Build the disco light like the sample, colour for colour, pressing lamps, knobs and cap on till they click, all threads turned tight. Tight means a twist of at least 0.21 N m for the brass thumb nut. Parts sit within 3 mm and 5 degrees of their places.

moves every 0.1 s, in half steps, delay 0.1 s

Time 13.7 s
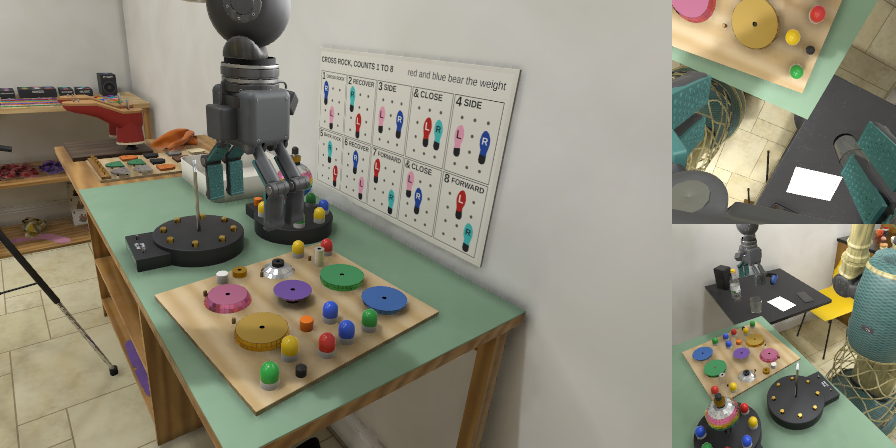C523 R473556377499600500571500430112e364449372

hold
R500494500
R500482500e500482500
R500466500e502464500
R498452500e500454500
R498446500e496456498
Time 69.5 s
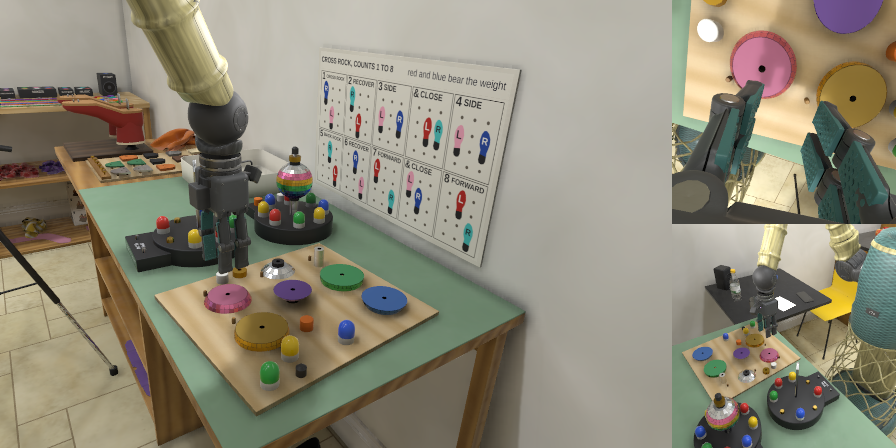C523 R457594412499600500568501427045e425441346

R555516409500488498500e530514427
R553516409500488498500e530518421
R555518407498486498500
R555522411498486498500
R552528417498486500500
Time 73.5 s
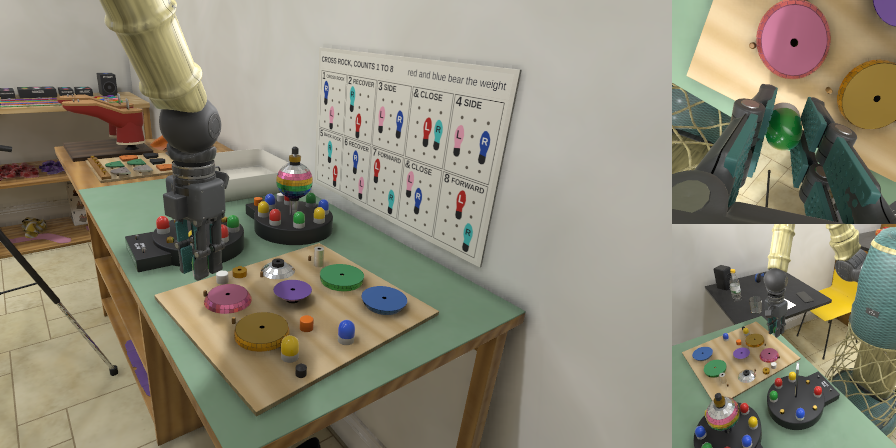C523 R440596418501600499582499443024e419438355

R425492586e469498564
R423494586e469500564
R423494588e467502562
R425494588e467504562
R427494588e467506560
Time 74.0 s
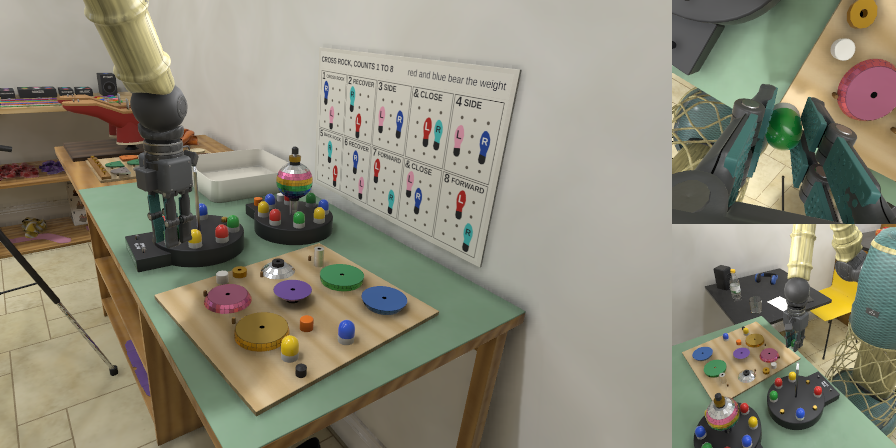C523 R421594441501600499582499443024e409438374

R429492590e467508560
R437492595e471514561
R449492601e477518563
R466494606e489524563
R480496611e495530564
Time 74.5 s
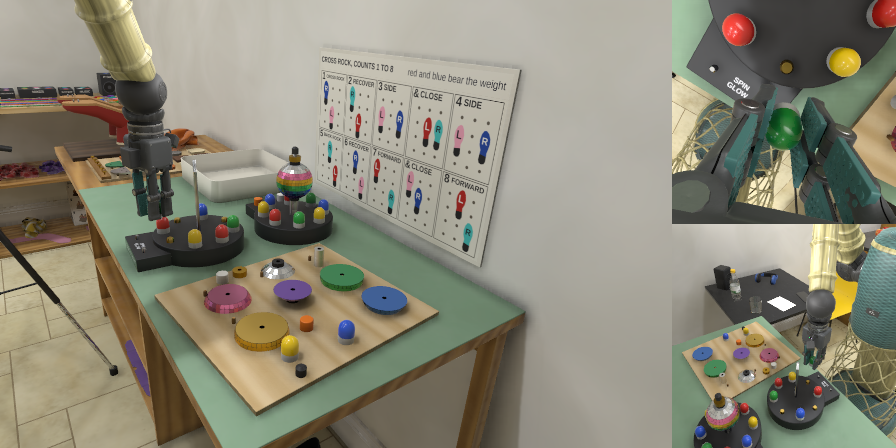C523 R406592467500600499582499443024e401442391

R494498612e503538564
R504504610
R511522601
R514538585
R511542561
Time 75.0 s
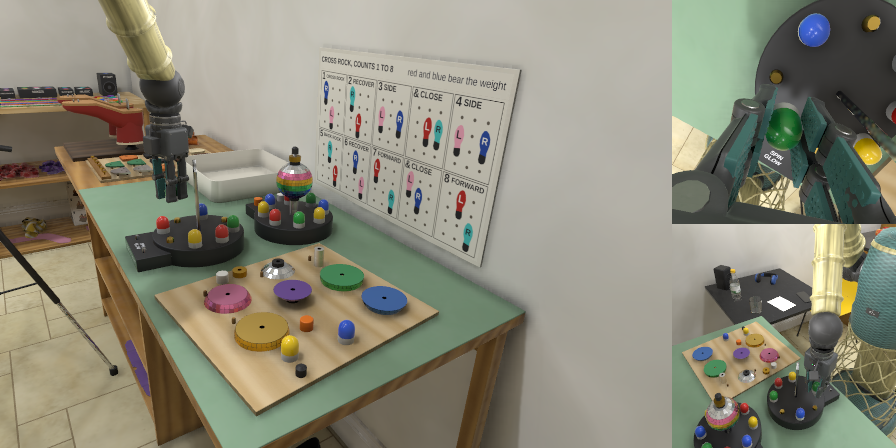C523 R407597496500600499582500443024e402454409

R506534536
R503518514
hold
hold
hold
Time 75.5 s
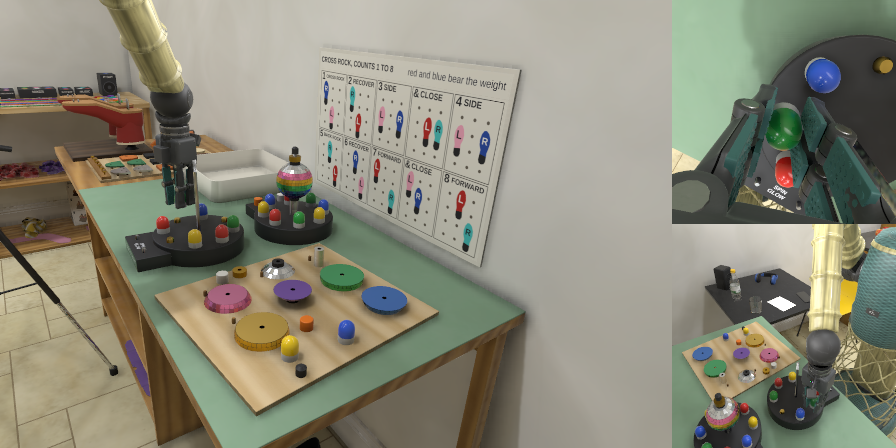C523 R408600499500600500582500443024e403458414

R496512492
R493524484
R491526483
R493520488
R494516492
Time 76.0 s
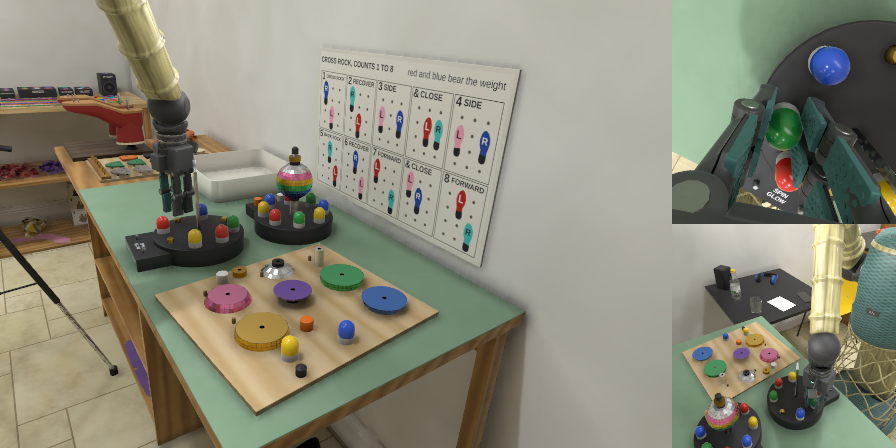C523 R406605496500600500582500443024e402459415

R498516498
R500516500
R500516500
R500516498
R500516498
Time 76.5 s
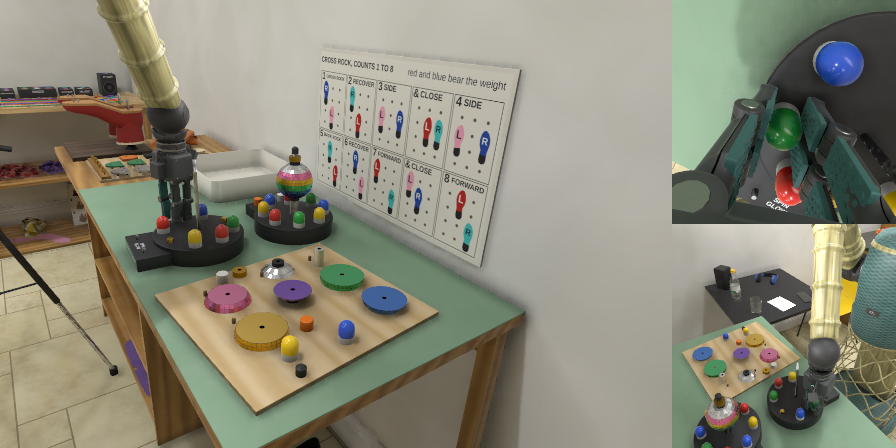C523 R406609496500600500582500443024e402460417

R500520498
R500524500
hold
R502520498
hold
hold
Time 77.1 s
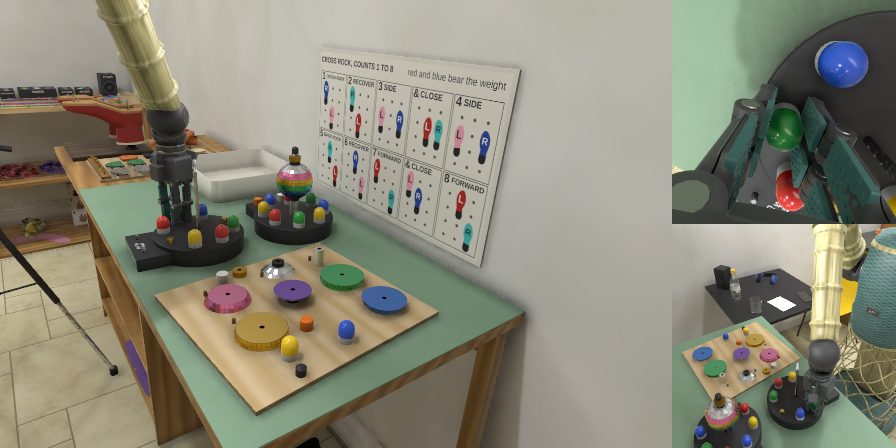C523 R406610496500600500582500443024e402461418

R502508498
R502498498
R502496498
hold
hold
R502496498500500500518
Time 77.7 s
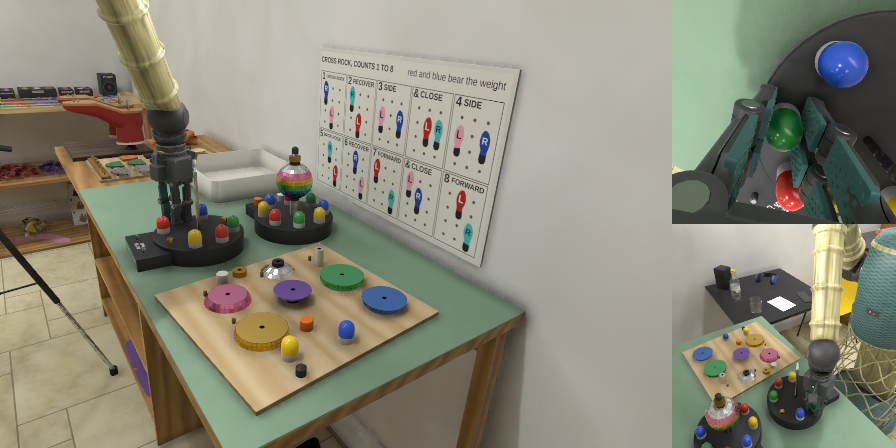C523 R406610496500600500582500443024e402461418

hold
hold
hold
R498486502
R498458500e501480476
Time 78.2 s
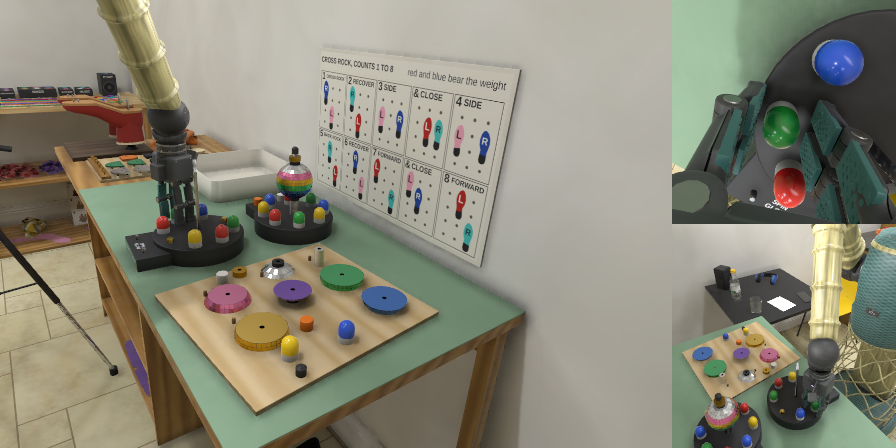C523 R406609495500600500582500443042e402460417

R500424500e500466458
R500400500e497456446
R500390500e493452442
R500386500e491454441
R502386498e493458442
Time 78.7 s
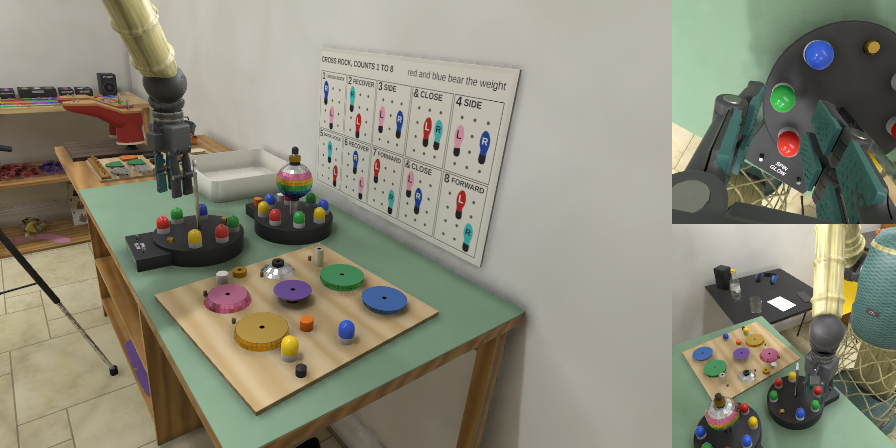C523 R406586496500600500582500443042e400448403

R504388496e493462444
R515398485e501468442
R534416470e511472439
R555448453e525480437
R569482440e535488442
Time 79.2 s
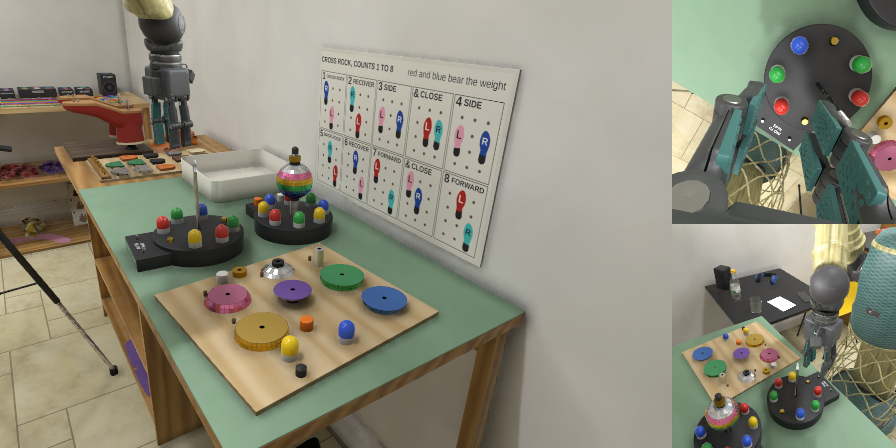C523 R411559491500600500582500443042e402440386

R576510432e543494446
R578528428e545500452
R580538426e546504454
R580540426e546506456
R580538428e544508458
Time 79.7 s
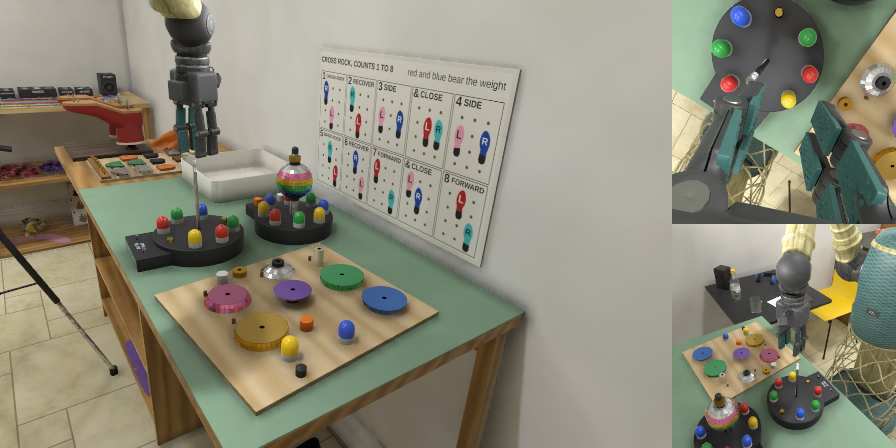C523 R432564472500600501582501443042e414440372

R578538428e542510458
R578538428498502498503e542512458
R578538426
R580538428
R578538428
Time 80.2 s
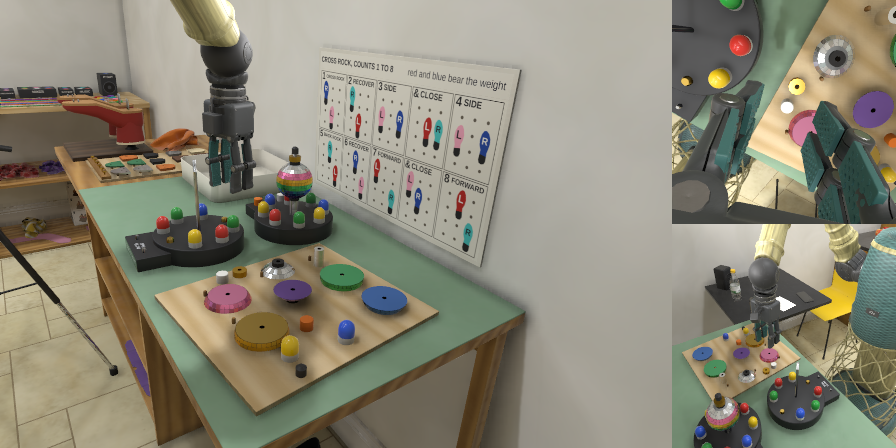C523 R453575452500600500582500442045e426444360

R578538428
R580538428e547522452
R580538426
R580538426
R578538428
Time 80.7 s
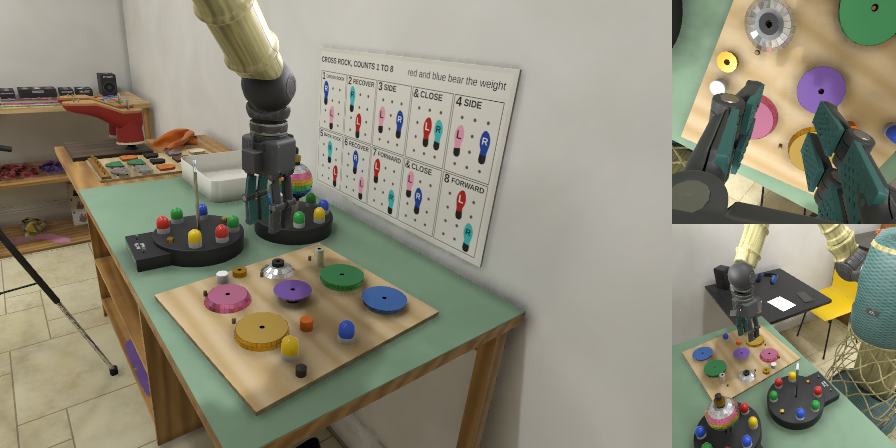C523 R474585432499600500582501442045e438450348

R578538430
R578538428e540532454
R578538428
R576542428
R572548434
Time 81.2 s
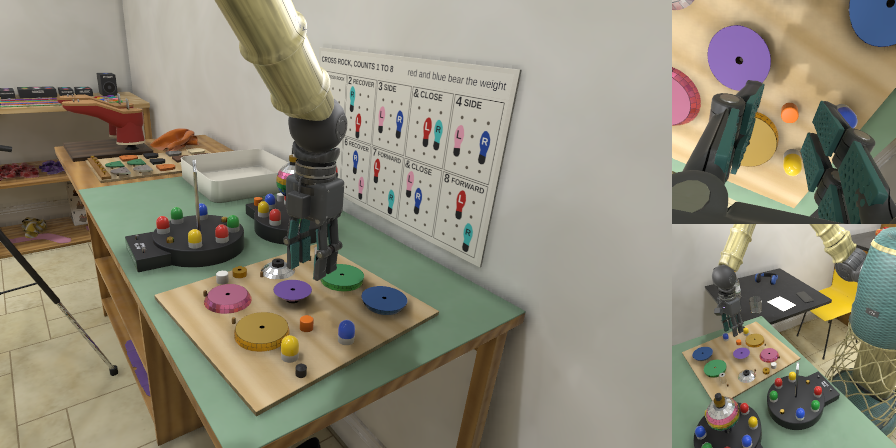C523 R497597411499600500582501442045e449459335

R559546445
R542536462e527528481
R523522479
hold
hold
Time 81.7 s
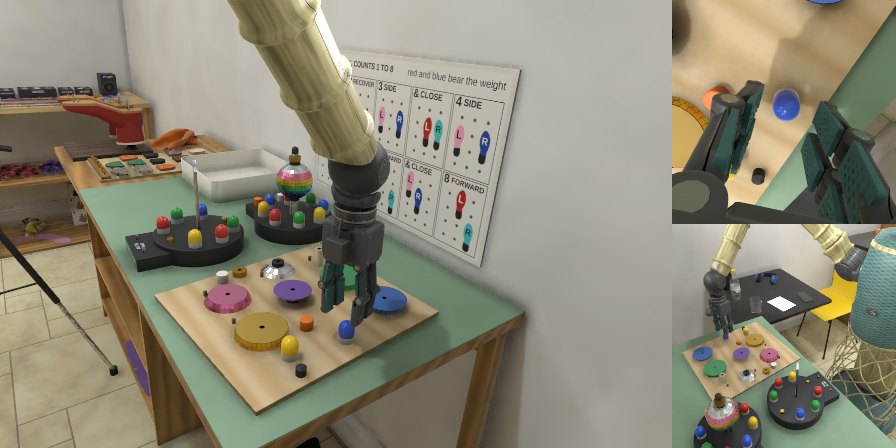C523 R507605401499600500582501442045e455465331

R498496502
hold
hold
R500524500
R500544500
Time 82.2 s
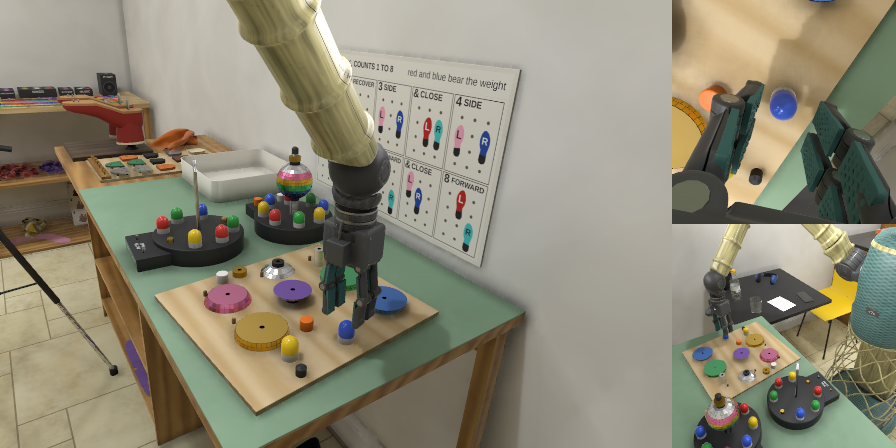C523 R507607401500600500582500442045e456466332

R500550500
R500540500
R498526500
R498514500
R500506500
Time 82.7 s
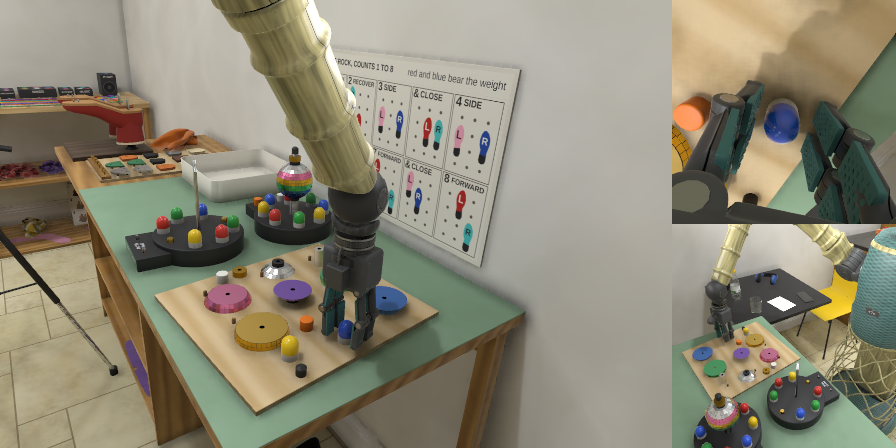C523 R507616401500600500582500442045e459470336

hold
hold
R498498502500500500460
R498498502500500500460
R498498500500500500460
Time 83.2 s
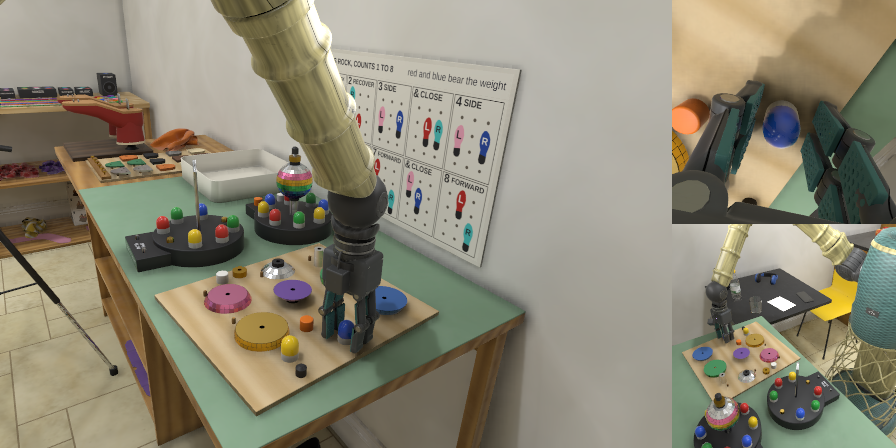C523 R507617401500600500582500442033e460470336

R500500500500500500475
R498496502
R492476508
R479454513e479474489
R461442526500508500500e466462502
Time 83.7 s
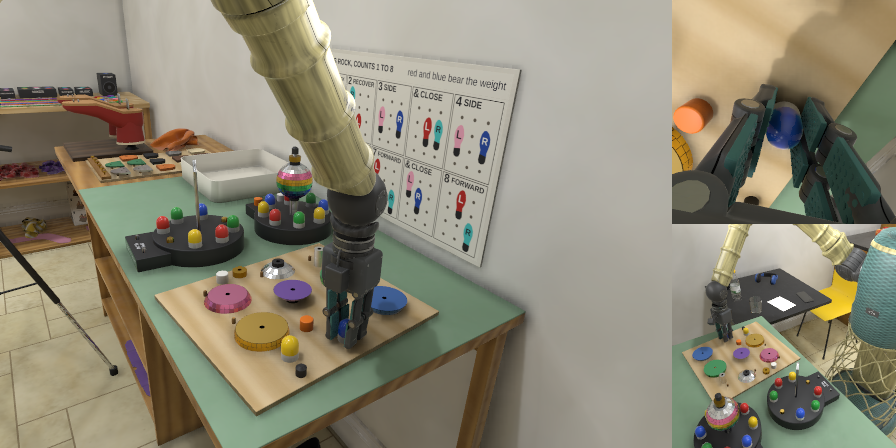C523 R506614402500600500582500442024e457467335

R442444541500518500500e457452526
R427458552500528500500e449450549
R417470560500534500500e447452565
R413482560500538502500e446458573
R413484562500538502500e444462573
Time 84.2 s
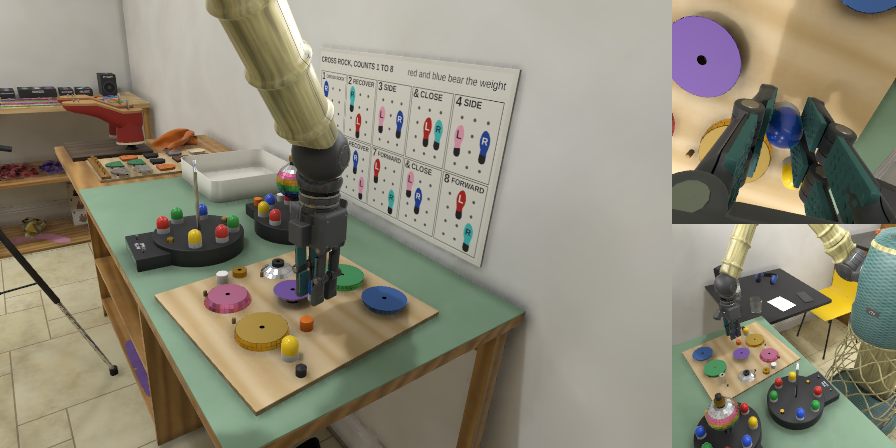C523 R486602416501600500564500423024e443454349

R413484564500538502500e440466573
R413484564500536500500e436468571
R411484561502536500500
R413484562502538502500
R413486562500538502500
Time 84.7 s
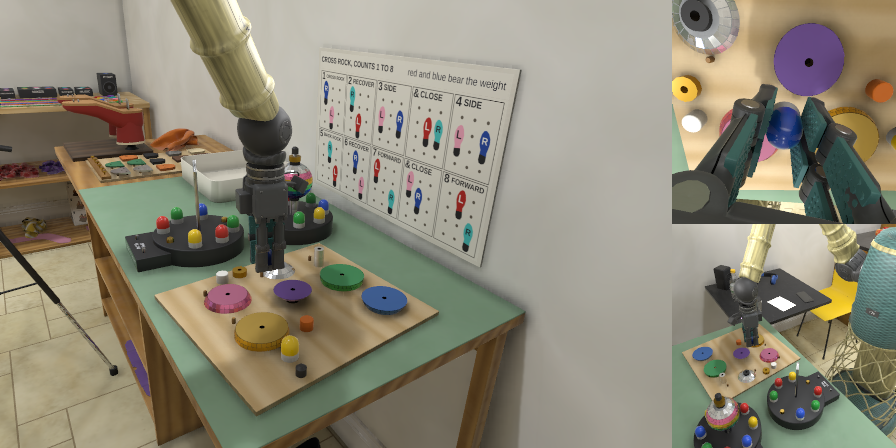C523 R465598431501600500537500407024e426446369

R413486562500536502500
R411484561502536500500
R413484562502536500500e425484552
R413484562500536502500
R415486562500538502500
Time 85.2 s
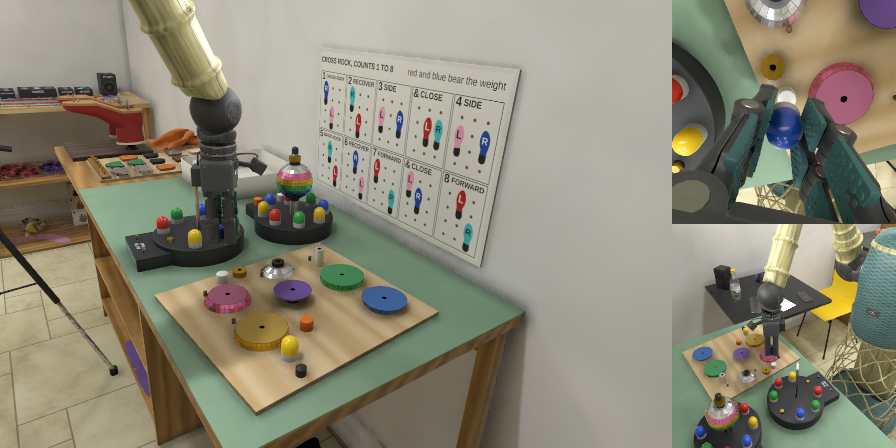C523 R439594449501600499500499400024e404441386

R415488562502538502500
R413492562502536502500
R421512556502536502500
R433532547500536500500e447520559
R454538534500528500500e467522548
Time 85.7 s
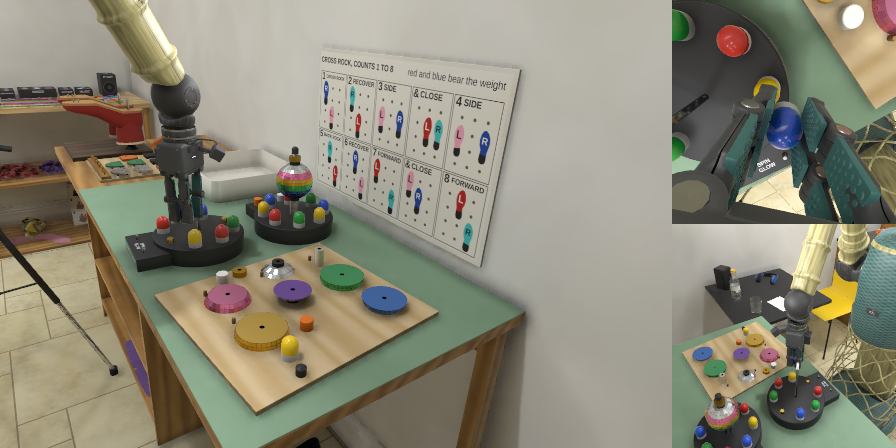C523 R420595463500600500469500405024e384442402

R473530521502518502500e482518533
R488516507502508502500e495508516
Re502502504
hold
hold
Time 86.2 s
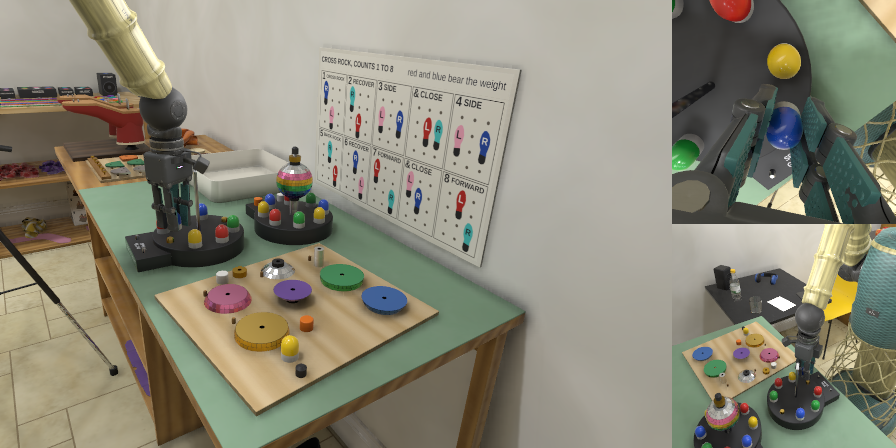C523 R415600467500600500458500409024e381445406

R492512504e512506505
R484524507e520510509
R482526507e513512513
R486522505e505510512
R490518503e507510510
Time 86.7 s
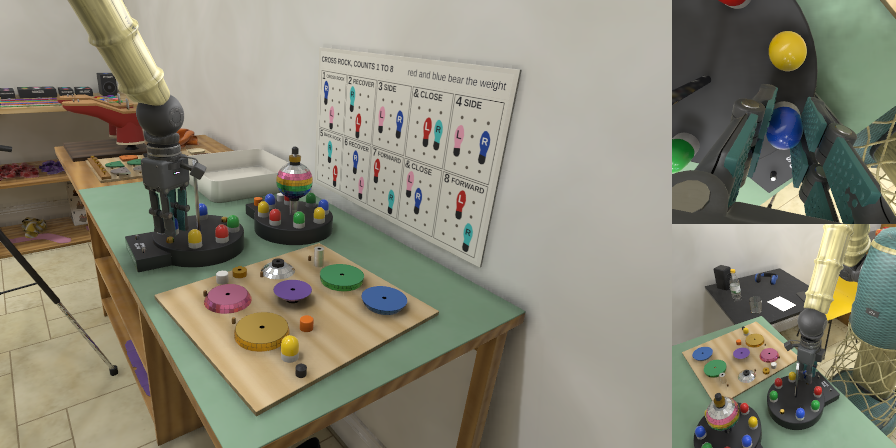C523 R411605469500600500458500409024e384447409

R496516502e516508507
R500516500e520508505
R500516498e520508505
R500516500e514510507
R500516500e507510510
